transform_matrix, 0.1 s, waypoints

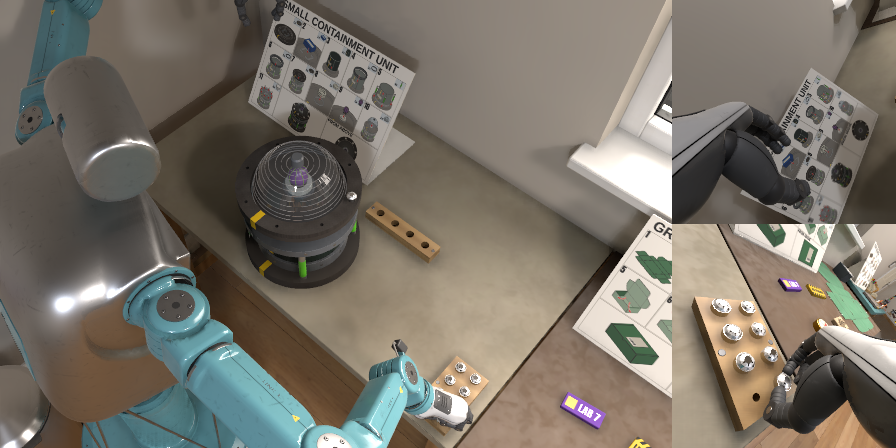R 435 -517 754, 0 0 -100, 67 -75 0, 8, tips 18 30 107, 18 63 108, 6 43 74. L 580 300 1122, 0 0 -100, -96 29 0, 49, tips 16 -15 124, 21 -79 125, 4 -79 125. Base. Camera 9 -752 2050, 34 46 -82, 81 -59 0
right matrix: 0.746 0.666 -0.001 0.435 0.666 -0.746 0.002 -0.517 0.001 -0.002 -1.000 0.754; gripper: 0.008; thumb: 0.018 0.030 0.107; index: 0.018 0.063 0.108; middle: 0.006 0.043 0.074
left matrix: -0.287 -0.958 -0.003 0.580 -0.958 0.287 -0.003 0.300 0.004 0.002 -1.000 1.122; gripper: 0.049; thumb: 0.016 -0.015 0.124; index: 0.021 -0.079 0.125; middle: 0.004 -0.079 0.125
base: 0.000 0.000 0.000

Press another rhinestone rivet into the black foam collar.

right matrix: 0.748 0.664 -0.001 0.435 0.664 -0.748 -0.002 -0.517 -0.002 0.001 -1.000 0.755; gripper: 0.009; thumb: 0.018 0.029 0.106; index: 0.018 0.062 0.108; middle: 0.006 0.043 0.073
left matrix: -0.288 -0.958 0.001 0.579 -0.958 0.288 0.004 0.300 -0.004 0.000 -1.000 1.123; gripper: 0.048; index: 0.021 -0.078 0.125; middle: 0.004 -0.078 0.125
